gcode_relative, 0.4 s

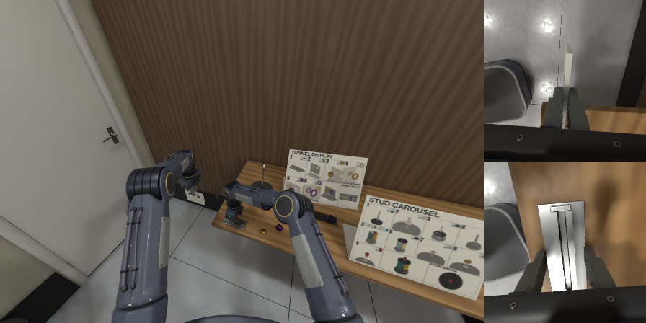R 566 92 21, -1 0 -100, 96 -27 0, 46. L 628 312 143, 1 0 -100, 96 -27 1, 5. Base. Camera 62 9 774, 81 7 -59, 9 -100 0

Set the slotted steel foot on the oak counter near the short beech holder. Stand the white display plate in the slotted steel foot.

T1 G91 G1 X-0.9 Y-55.0 Z51.8
T2 G91 G1 X-24.9 Y-88.0 Z-1.5 A0.0 B0.2 C0.0 S0.0
